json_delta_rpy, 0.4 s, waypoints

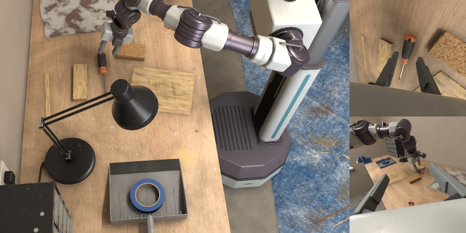R 399 -225 246, 63 78 -7, 78 -61 15, 104. L 690 11 67, 37 3 -93, -92 -7 -37, 44. Camera 635 1052 1390, -11 -49 -87, -99 10 7

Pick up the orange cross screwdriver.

{"right": {"position": {"x": 0.1, "y": 0.0, "z": 0.0}}, "left": {"position": {"x": 21.9, "y": -0.6, "z": -56.6}, "rotation": {"roll": 0.1, "pitch": 0.1, "yaw": 0.5}}}
